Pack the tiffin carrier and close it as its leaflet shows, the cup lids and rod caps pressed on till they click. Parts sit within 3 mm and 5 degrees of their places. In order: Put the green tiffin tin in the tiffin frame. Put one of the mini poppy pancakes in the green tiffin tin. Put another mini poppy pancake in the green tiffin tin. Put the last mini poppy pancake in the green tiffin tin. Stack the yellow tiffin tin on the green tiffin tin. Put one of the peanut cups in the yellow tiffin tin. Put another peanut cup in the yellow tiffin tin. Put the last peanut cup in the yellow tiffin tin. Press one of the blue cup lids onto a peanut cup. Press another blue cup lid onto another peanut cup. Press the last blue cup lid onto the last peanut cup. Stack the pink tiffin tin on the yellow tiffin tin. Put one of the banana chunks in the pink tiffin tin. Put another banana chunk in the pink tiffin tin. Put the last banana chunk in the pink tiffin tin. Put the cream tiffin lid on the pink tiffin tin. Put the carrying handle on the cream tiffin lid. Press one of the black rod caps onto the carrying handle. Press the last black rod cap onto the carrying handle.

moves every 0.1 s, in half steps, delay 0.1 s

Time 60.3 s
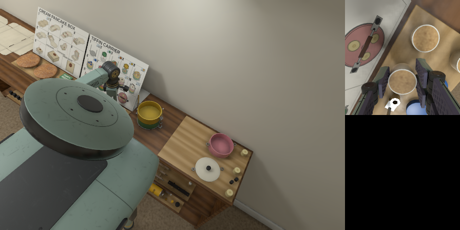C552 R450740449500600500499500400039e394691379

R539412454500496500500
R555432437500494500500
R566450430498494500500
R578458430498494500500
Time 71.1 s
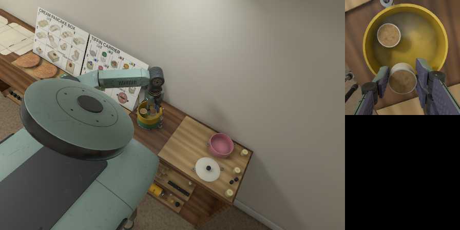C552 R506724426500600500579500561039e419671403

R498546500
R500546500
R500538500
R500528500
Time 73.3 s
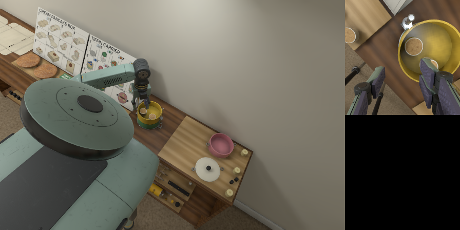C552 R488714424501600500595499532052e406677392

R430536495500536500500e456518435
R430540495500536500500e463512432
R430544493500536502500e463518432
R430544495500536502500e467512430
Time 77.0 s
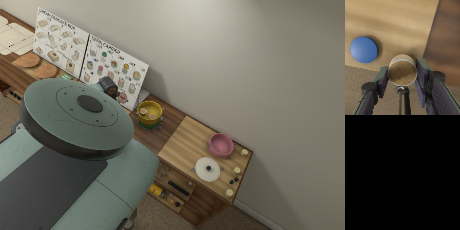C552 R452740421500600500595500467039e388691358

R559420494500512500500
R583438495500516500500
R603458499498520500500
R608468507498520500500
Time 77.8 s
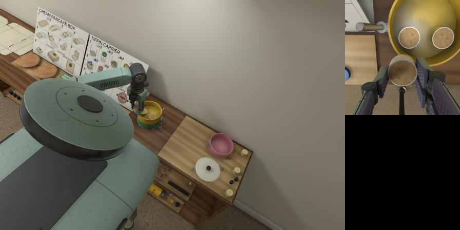C552 R488720425499600499585500448039e404672386

R584498561502510498500
R571510556502508498500
R550522541
R526528523
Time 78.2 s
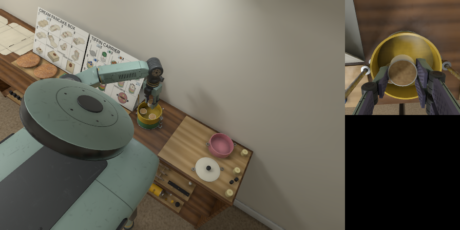C552 R504720437500600499581500442039e420669402

R509520509
R502508502
hold
hold
R498520502
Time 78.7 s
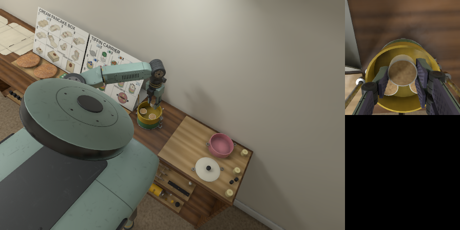C552 R506723439500600500581500442039e422670405

R500540502
R500550500
R500546500
R500538500500502500500
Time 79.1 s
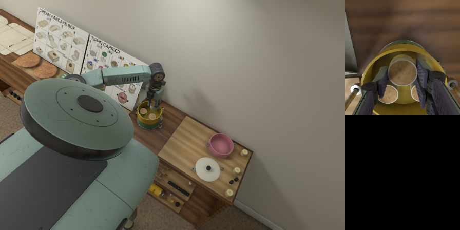C552 R506730439500600500581500442039e422673406

R500528500
R500514500
R500506500500500500510
R500502500500500500507
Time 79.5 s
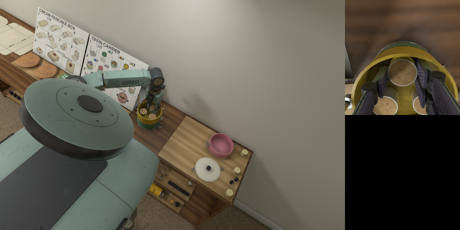C552 R506736439500600500581500441039e421675407

hold
hold
hold
hold
R500480500
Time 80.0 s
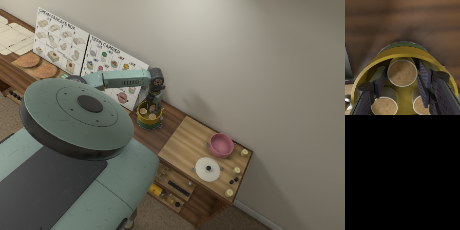C552 R506736439500600500581500441046e421676407

R500458500
R498434498
R496420496
R494406495
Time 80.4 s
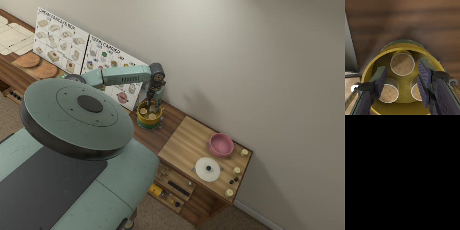C552 R506726439500600500581500441046e422672406

R488400499500504500512
R466408498500514500500
R442424496500522500500
R420460494500530502500
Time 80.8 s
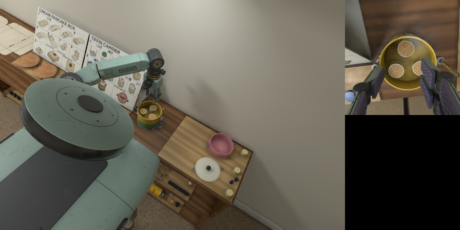C552 R501707438501600500577500436058e421665402

R406492494500536502500
R400518494498538502500
R402534494498538500500e438538443
R402546494500538500500e439520425
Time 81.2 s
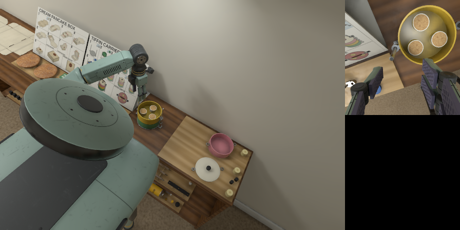C552 R482705436501600500559500419058e410671394

R402554494500538502500e442520422
R404556492500538502500e451522427
R406560494500536502500e456524425
R408560492500536500500e461532430
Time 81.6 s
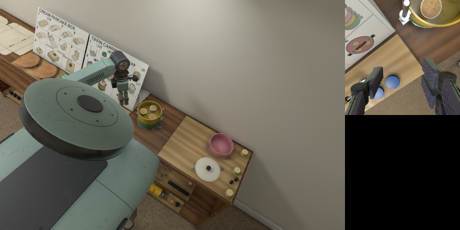C552 R462717435500600500535500406058e398676378

R408562492500536500500e467524428
R418564493500532500500e474526439
R432562495500526502500
R458554498500516502500
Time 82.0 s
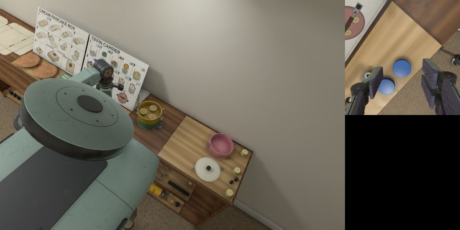C552 R445730434501600500512500401058e391682364

R478542500500508502500
R492524499500504500500
hold
hold
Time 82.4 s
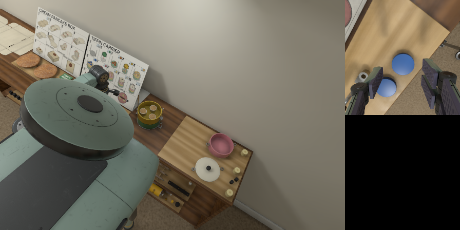C552 R440737433500600500505500400058e389688360

hold
R502520500
R502542498
R502554498
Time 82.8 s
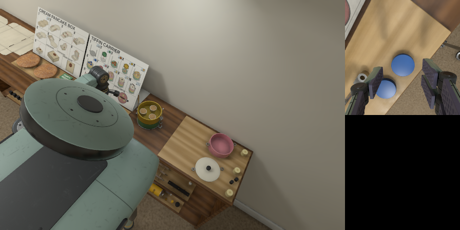C552 R440740433500600500506500400058e389688360

R502550498
R500542500
R500528500
R500514500
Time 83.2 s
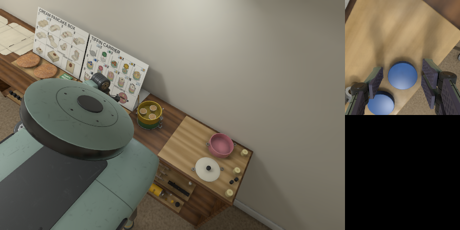C552 R441749433500600500506500400058e388694360

R500504500
hold
R500500500500500500479
hold
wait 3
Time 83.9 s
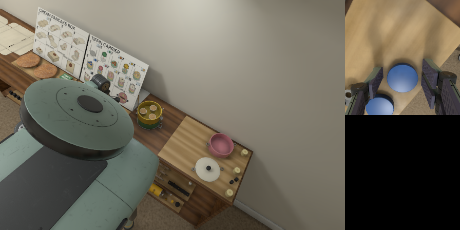C552 R441750433500600500506500400058e388694360

hold
hold
hold
hold
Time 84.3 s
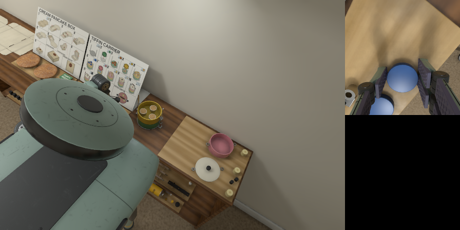C552 R441750433500600500506500400045e388694360

hold
hold
hold
R502470498
R509438495
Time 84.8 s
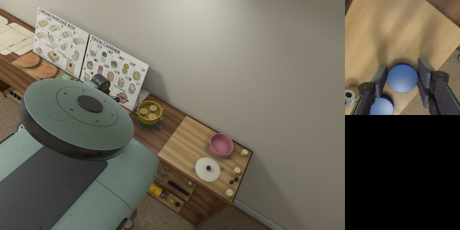C552 R441750433500600500506500400045e388694360

R526416487
R547414475
R570422465
R585438461500502500500
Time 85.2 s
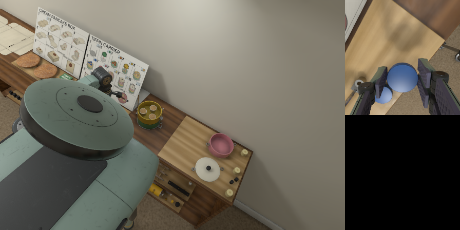C552 R446735430500600500506500400045e389686361

R594448464
R599450472
R604454487
R606458505498502498500
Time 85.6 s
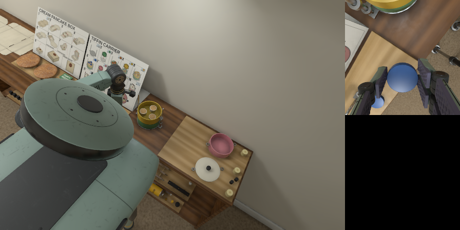C552 R464723423499600501505501400045e394676368

R606464525
R603476539e568486604
R586506541e559510595
R569536537e547516573
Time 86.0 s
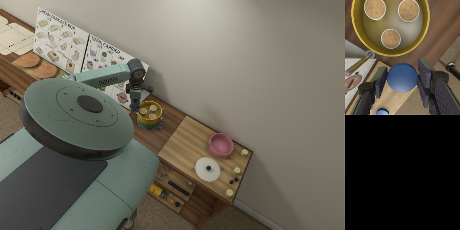C552 R485716427500600500504500400045e406668386

R542548524
R517542510
R502526502
hold
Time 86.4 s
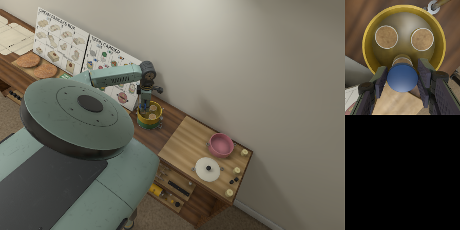C552 R495724433500600500504500400045e413671397

hold
hold
R500516500
R502530500
